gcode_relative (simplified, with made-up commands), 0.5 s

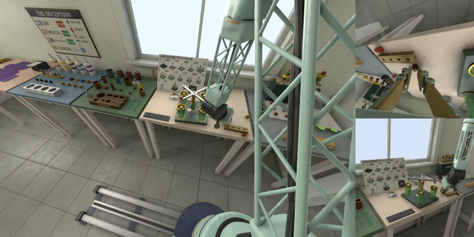R 663 36 36, 54 -40 -75, 39 90 -20, 20. Base. Camera 56 229 660, 64 16 -75, 25 -97 0

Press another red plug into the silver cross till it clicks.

G91 G1 X1.0 Y2.7 Z20.8 A0.4 B0.9 C-1.3 S0.0
